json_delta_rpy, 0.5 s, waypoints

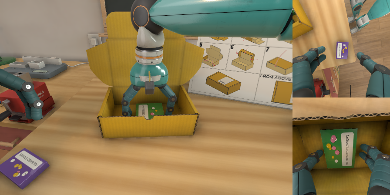R 511 -7 20, 0 0 -100, -5 100 0, 94, tips 0 -56 145, 12 56 146, -12 54 147. L 362 232 104, -10 -23 -97, -90 43 -1, 80, tips 0 49 145, 12 -48 147, -12 -48 147. Base. Head 0 32. Camera 196 0 267, 85 0 -53, 0 -100 0

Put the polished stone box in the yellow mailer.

{"right": {"position": {"x": 0.1, "y": 0.0, "z": 31.2}, "grip": 0.69, "thumb": {"thumb_x": 0.0, "thumb_y": 4.0, "thumb_z": 1.0}, "index": {"index_x": 0.0, "index_y": -5.3, "index_z": 1.1}, "middle": {"middle_x": 0.0, "middle_y": -4.0, "middle_z": 1.0}}, "left": {"position": {"x": -2.0, "y": 4.1, "z": -28.0}, "rotation": {"roll": 0.5, "pitch": 0.0, "yaw": -0.5}, "grip": 0.58, "thumb": {"thumb_x": 0.0, "thumb_y": -6.0, "thumb_z": 0.0}, "index": {"index_x": 0.0, "index_y": 3.0, "index_z": 0.0}, "middle": {"middle_x": 0.0, "middle_y": 3.0, "middle_z": 0.0}}}
